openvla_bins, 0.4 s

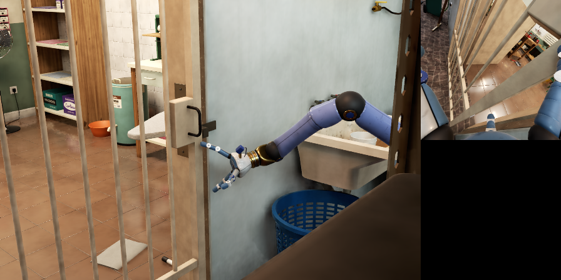R -2 122 1760, -93 32 -18, -29 -34 90, 142, tips 0 -109 127, 95 55 129, -96 55 129. Camera 1549, -2 -95 -31

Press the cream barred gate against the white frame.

120 125 133 126 129 129 255 128 128 128 128 128 128 128 128 128
